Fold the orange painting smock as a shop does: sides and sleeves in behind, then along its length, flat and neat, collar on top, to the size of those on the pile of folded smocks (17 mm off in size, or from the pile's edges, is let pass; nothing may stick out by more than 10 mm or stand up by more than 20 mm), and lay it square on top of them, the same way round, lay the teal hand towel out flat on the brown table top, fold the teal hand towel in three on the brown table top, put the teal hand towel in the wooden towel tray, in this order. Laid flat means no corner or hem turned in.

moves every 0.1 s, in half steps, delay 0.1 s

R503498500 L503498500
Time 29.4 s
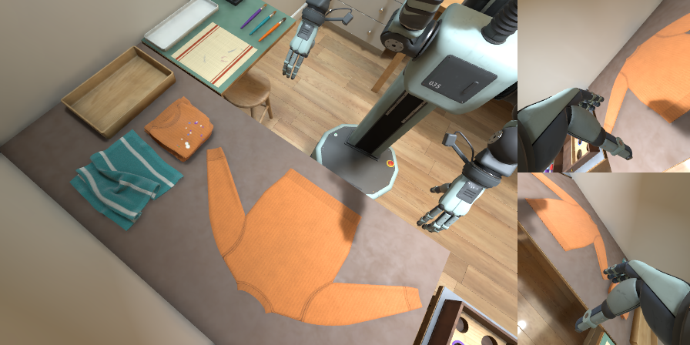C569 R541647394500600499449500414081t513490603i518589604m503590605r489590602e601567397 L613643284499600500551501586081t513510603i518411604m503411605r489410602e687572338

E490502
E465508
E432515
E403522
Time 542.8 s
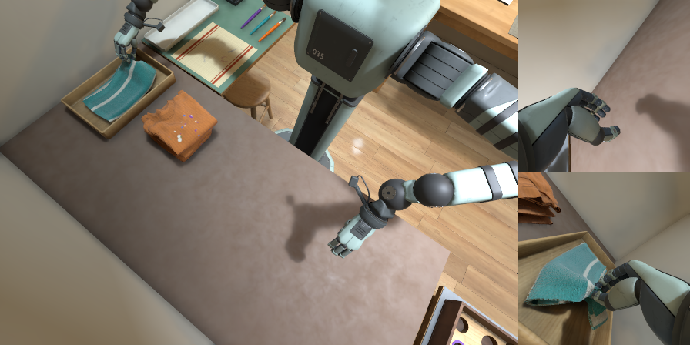C569 R393687435483596478442472423005t513532604i518549606m503550605r490544603e467605467 L566671268495600493564509577027t513480604i518441605m504440605r489440603e648595290

R503502500507502493500
R503508503514502488500
R503510503518500487500
R504510501522500485500
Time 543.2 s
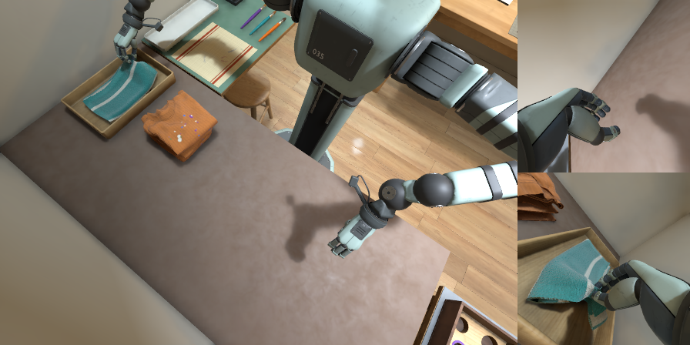C569 R393689435489598485440482422005t513532604i518549606m503550605r490544603e467604467 L566671268495600493564509577027t513480604i518441605m504440605r489440603e648595290

R504508501522500485500t501511496i500492497m500496499r500501499
R504506501518500487500t500502499i500498499m500499500r500504500
R501502501513500490500t500496501i500503500m500502501r500508500
R503498500510500493500i500502500m500501500r500506500
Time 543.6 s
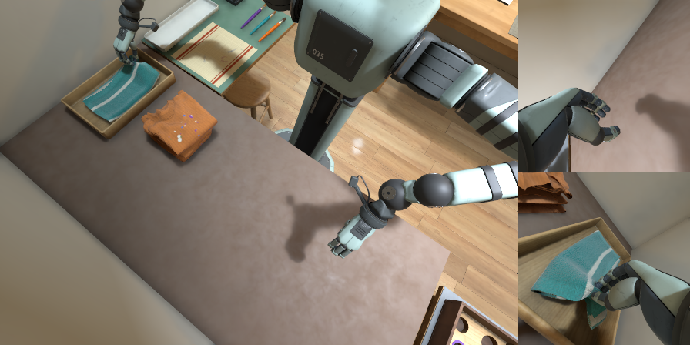C569 R394691436500600500440500420006t513531604i518549605m503550605r490546602e465604464 L566671268495600493564509577027t513480604i518441605m504440605r489440603e648595290

Rt499494500i500505500m500504500r500507500
Rt499493500i500505500m500505500r500505500
Rt500496500i500504500m500504500
hold
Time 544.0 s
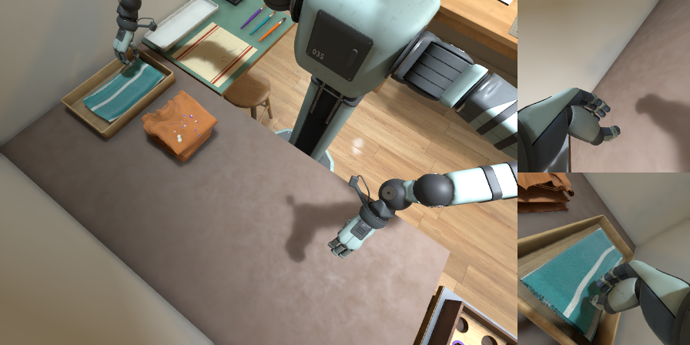C569 R394691436502600503440504420019t512524605i518554605m503555606r490554602e464604463 L566671268495600493564509577027t513480604i518441605m504440605r489440603e648595290

hold
Rt500499500i500501500m500501500r500501500
Rt500497500i500503500m500503500r500503500
hold
Rt500498500
hold
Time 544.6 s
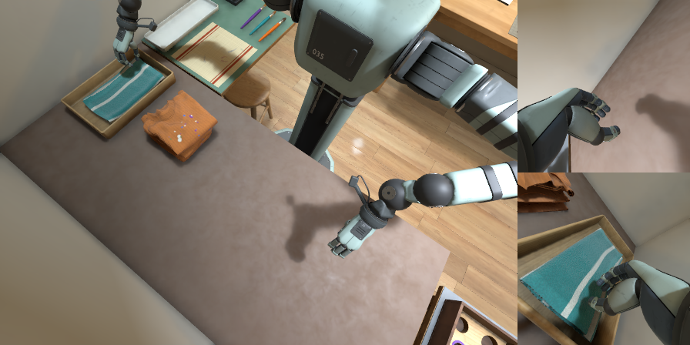C569 R394691436502600503440504420023t512522605i518557605m503557605r490557602e464604463 L566671268495600493564509577027t513480604i518441605m504440605r489440603e648595290

Rt500497500i500503500m500503500r500503500
hold
hold
hold
hold
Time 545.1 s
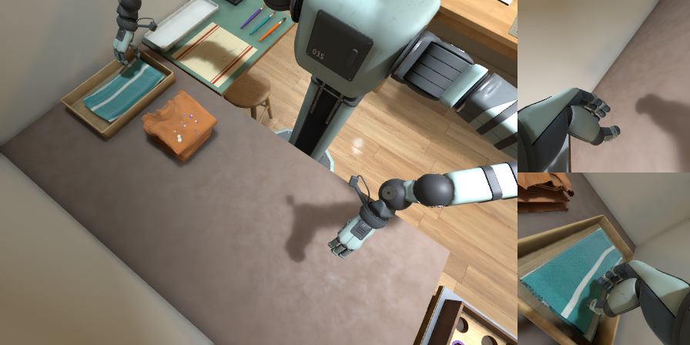C569 R394691436502600503440504420030t512518605i518560605m503561606r490561602e464604463 L566671268495600493564509577027t513480604i518441605m504440605r489440603e648595290

Rt500499500i500501500r500501500
R501496501t500497500i500503500m500503500r500504500
R501492501t500499500i500501500m500501500r500501500
R503484500499500501500t500496500i500503500m500504500r500504500
R506478500497500503500t500499500i500501500m500501500r500500499
R510470501497500503500t500496500i500504500m500504500r500504500
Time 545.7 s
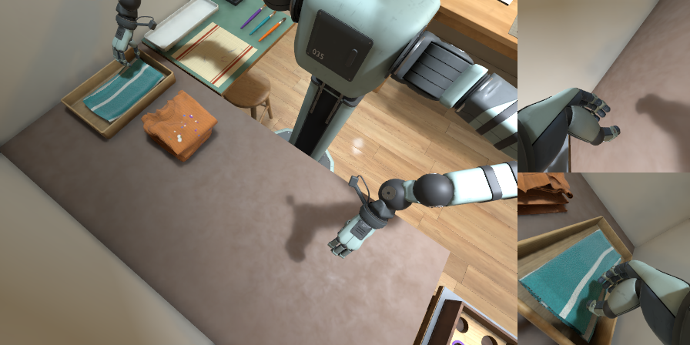C569 R394689436502600502440503420035t512516605i518563605m503563606r490564603e465604464 L566671268495600493564509577027t513480604i518441605m504440605r489440603e648595290

R514464497494500503500t500499500i500501500m500500499r500501500
R520456494493500504500t501496500i500504500m500503500r500504500
R525452494493500504500t501499500i500501500m500501500r500501500
R528452491493500504500t500496500i500504500m500504500r500504500
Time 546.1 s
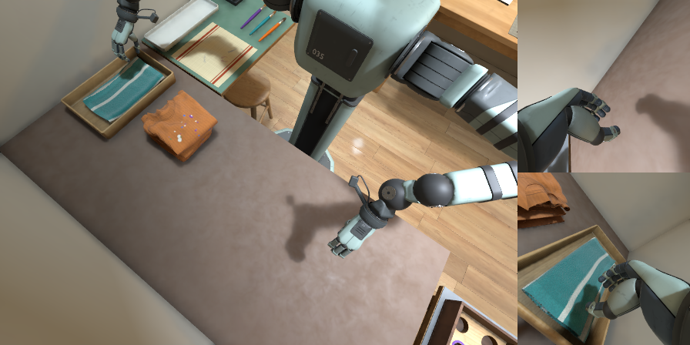C569 R397681435499600498440498420040t512513605i518566605m503566605r489566602e469601469 L566671268495600493564509577027t513480604i518441605m504440605r489440603e648595290

R528456491493500504500t500499500i500501500m500501500r500501500
R523468494493500504500t500496500i500504500m500504500r500504500
R514480497t500493500i500506500m500506500r500506500
R507490498499500501500t500493500i500506500m500507500r500506500
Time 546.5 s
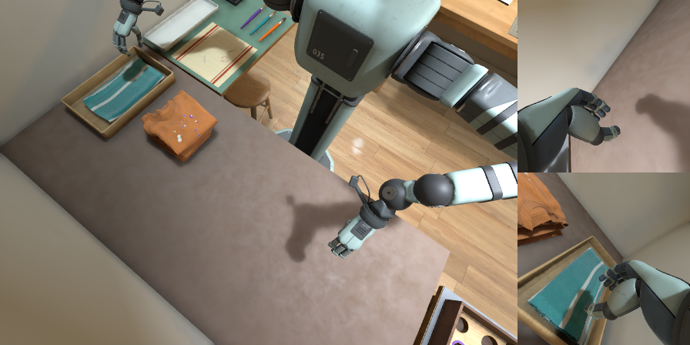C569 R402672433495600493440492421049t513509605i518570606m503570605r489571602e477599476 L566671268495600493564509577027t513480604i518441605m504440605r489440603e648595290

R503496500499500501500
Rr500502500
hold
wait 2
R506494500t500499500i500501500r500501500 L504496501t500502500i500499500m500499500r500499500
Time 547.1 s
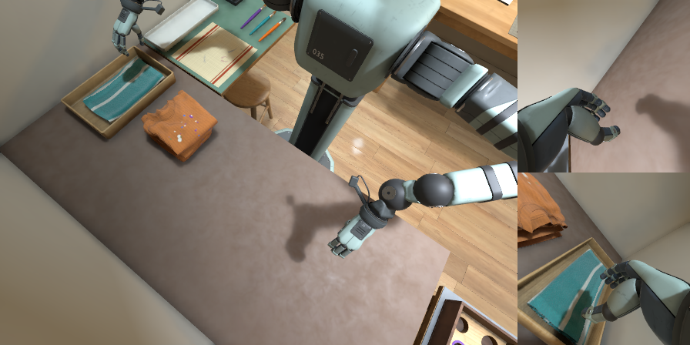C569 R402672433495600493440491421058t512504605i518574605m503575605r489575602e478599476 L566671268495600493564509577027t513480604i518441605m504440605r489440603e648595290

R510490498t500498500i500503500m500502500r500502500 L504494501i500498500m500498500
R516484498 L504492504t500504500i500496500m500496500r500496500
R520478500t500498500r500502500 L506490506t500502500i500498500m500499500r500498500
R524474498499500501500t500498500i499502500m500502500r500502500 L506488506t500505500i500496500m500496500r500496500
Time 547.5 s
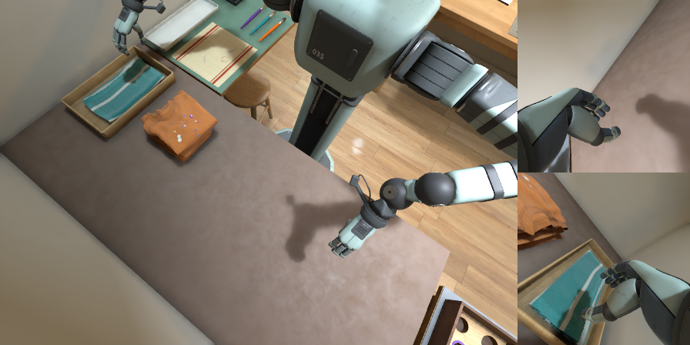C569 R404670432495600493440491421061t512503605i518576606m503576605r489576602e479598477 L566670268495600493564509577031t512482604i518439605m504438605r489438603e649595291

R525474497t500497500m500502500r500502500 L507488507t500502500i500499500m500499500r500499500
R525474497t500497500i500503500m500503500r500503500 L507488507t500505500i500496500m500495500r500496500
R524474498497500500500 L506488506t500501500i500499500m500499500r500499500
R525474497t500497500i500503500m500503500r500503500 L506488506t500504500i500495500m500496500r500495500
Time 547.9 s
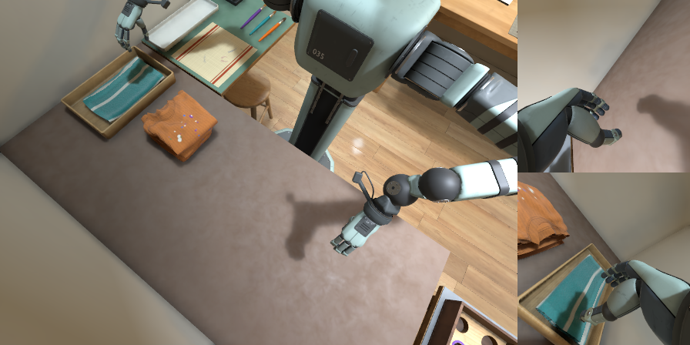C569 R408665431494600492440490421066t512500605i517578606m503578605r489579602e484597480 L567667269495600493564509577038t512486604i518436605m504435605r489435603e650595292

R525472497 L506488508t500501500i500499500m500499500r500499500
R524472498499500501500t500497500i500503500m500503500r500503500 L506488508t500505500i500495500m500496500r500496500
R525474497 L507488507t500501500i500499500m500499500r500499500
R525474497499498501500t500497500i500503500m501503500r500503500 L506486506t500504500i500496500m500496500r500496500
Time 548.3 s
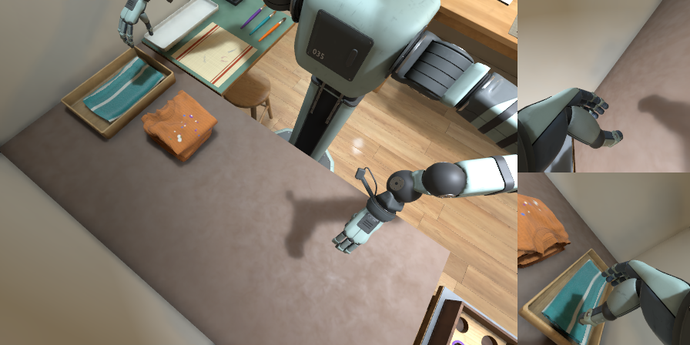C569 R414659430493599491440489421073t512496605i518582606m503582605r489582602e490595484 L568665271495600493564509577046t512490604i518431605m504431605r489431603e652595293

R525472497 L504486507t501501500i500499500m500499500r500499500
R524474498t500497500i500502500m500503500r500503500 L506488508t501504500i500496500m500496500r500496500
R524474498499500501500i500501500m500503500 L507488507t500501500i500499500m500499500r500499500
R527474498t500498499i500502499m500504500r500503500 L507488507t500504500i500496500m500496500r500496500
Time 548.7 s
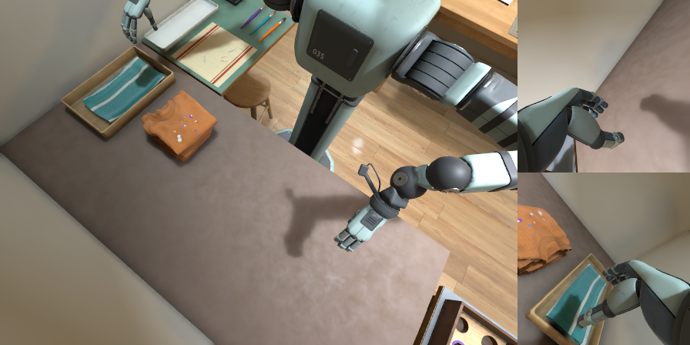C569 R419653429493599490440488421080t512493604i518586605m503585605r489585603e495594486 L569662272495600493564509577051t513492604i518428605m503429605r489428603e653596294

R527472498t500498499i500502499r500503500 L504488507t500501500i500499500m500499500r500499500
R524474498497500500500i500503499m500503500r500503500 L506488506t500504500i500496500m500496500r500496500
R520478497t500498500 L506488506t500501500i500499500m500499500r500499499
R516484498r500501500 L503492506t500505500i500496500m500496500r501496499
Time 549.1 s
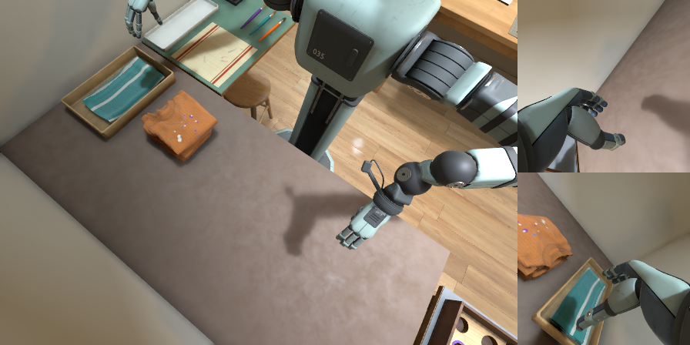C569 R424648429492599489440487421081t512491603i518585606m503588605r489589603e499593487 L569660273495600493564509577055t513494604i518426605m503426605r489426603e653596294

R511490500 L502494504t500507500i500494500m500494500r501494500
R506494500 Lt500510500i500491500m500490500r500491500
Lt500511500i500490500m500489500r500492500
L503500500t500509499i500492499m500491500r500490500
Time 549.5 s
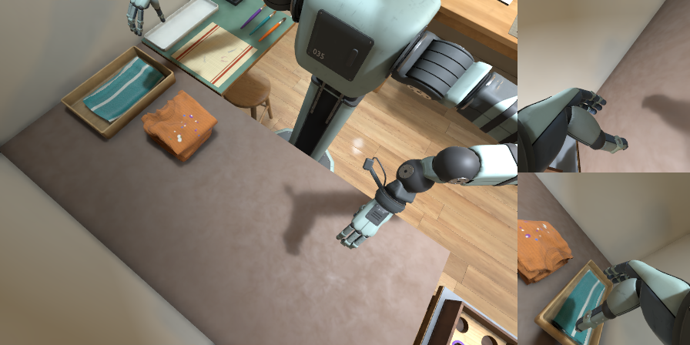C569 R426646428492599489440486421081t512490603i518589604m503589605r489590602e501592487 L570658274495600493564509577069t513502604i518419606m503420606r490419602e654595295

Li500495499m500494500r500494500
Lr500496500
hold
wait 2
R500498503
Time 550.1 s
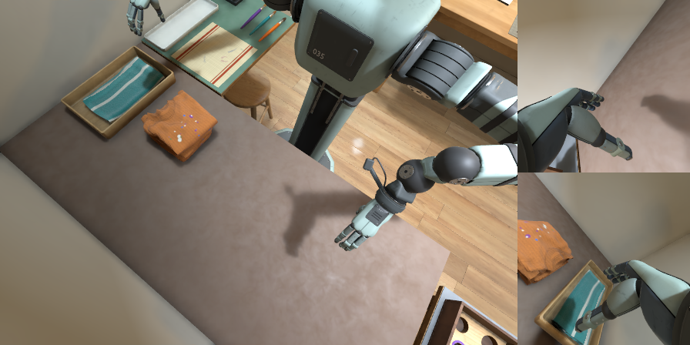C569 R426646428492599489440486421081t512490603i518589604m503589605r489590602e500592487 L570658274495600493564509577081t512511603i518411604m503410606r490410602e654596295

hold
hold
hold
hold
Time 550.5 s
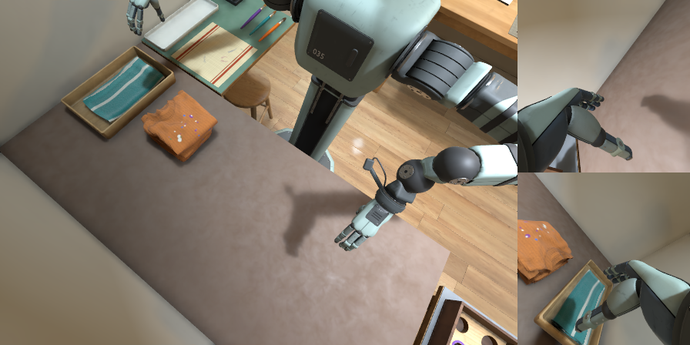C569 R425646428492599489440486421081t512490603i518589604m503589605r489590602e500592487 L570658274495600493564509577081t512511603i518411604m503410606r490410602e654596295

hold
hold
hold
hold
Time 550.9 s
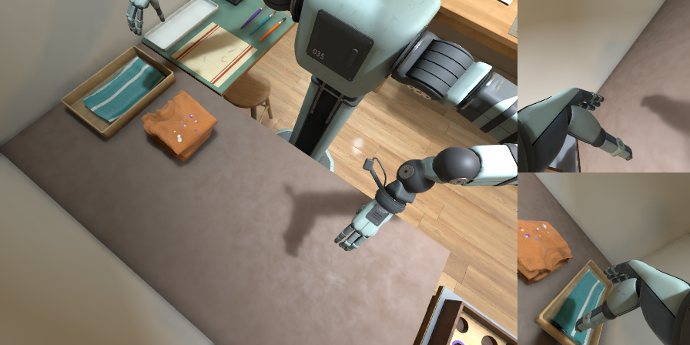C569 R425646428492599489440486421081t512490603i518589604m503589605r489590602e500592487 L570658274495600493564509577081t512511603i518411604m503410606r490410602e654596295

hold
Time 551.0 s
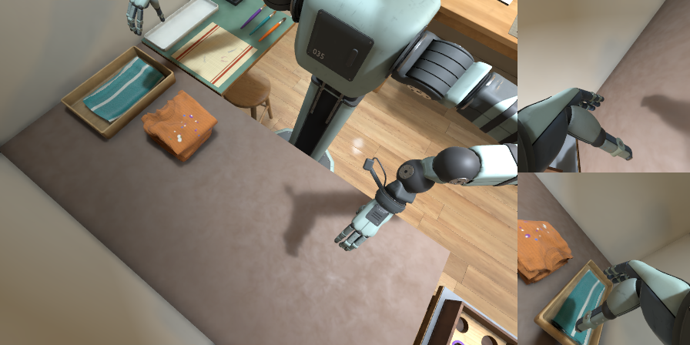C569 R425646428492599489440486421081t512490603i518589604m503589605r489590602e500592487 L570658274495600493564509577081t512511603i518411604m503410606r490410602e654596295

hold
hold
hold
hold
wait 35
done
